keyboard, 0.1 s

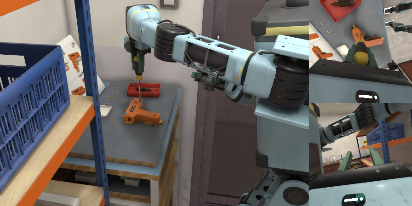R 161 451 976, -47 -42 -78, -86 -1 52, 52. L -67 496 1158, 0 100 -2, 65 -1 -76, 29. Base. Camera 1571, 0 49 87, 100 0 0

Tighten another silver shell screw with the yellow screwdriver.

L> w1 e12 x29
